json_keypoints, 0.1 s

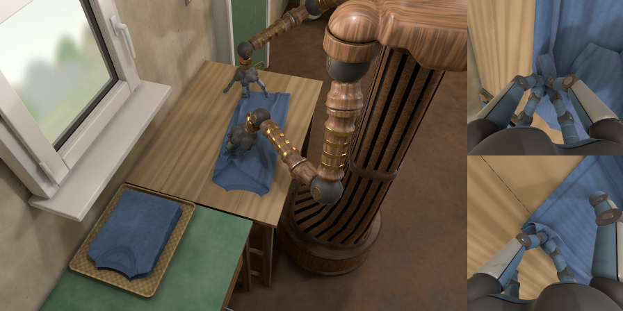R 571 -283 811, 0 0 -100, -10 100 0, 0, tips 0 -8 179, 115 0 177, -1 12 179, -124 0 174. L 517 141 836, 50 0 -87, -48 -83 -28, 4, tips 0 11 179, 12 -1 179, -1 -13 179, -13 0 179. Base. Camera 98 1173 2135, 24 -59 -77, -95 -31 -6
{"right": {"points": [570.9, -282.4, 931.5, 572.1, -292.7, 811.5, 570.1, -272.8, 811.5], "thumb": [0.0, -7.6, 179.4], "index": [115.3, 0.0, 176.9], "middle": [-0.5, 11.9, 179.0], "ring": [-124.0, 0.0, 174.2]}, "left": {"points": [456.6, 141.1, 939.8, 510.9, 130.7, 832.6, 522.7, 151.0, 839.3], "thumb": [0.0, 11.3, 178.8], "index": [12.3, -0.7, 179.3], "middle": [-0.7, -12.7, 179.1], "ring": [-13.0, -0.3, 179.3]}, "base": [0.0, 0.0, 0.000]}

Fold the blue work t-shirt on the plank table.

{"right": {"points": [569.2, -282.3, 931.5, 570.4, -292.7, 811.5, 568.4, -272.8, 811.5], "thumb": [0.0, 25.5, 154.7], "index": [116.2, 0.0, 176.8], "middle": [0.3, -31.8, 142.2], "ring": [-129.1, 0.0, 170.7]}, "left": {"points": [451.6, 141.1, 937.4, 510.3, 132.8, 832.6, 519.6, 149.6, 838.4], "thumb": [0.0, -20.5, 155.2], "index": [-32.2, 0.4, 141.3], "middle": [-0.3, 30.4, 141.8], "ring": [29.2, 0.2, 142.2]}, "base": [0.1, 0.0, 0.000]}
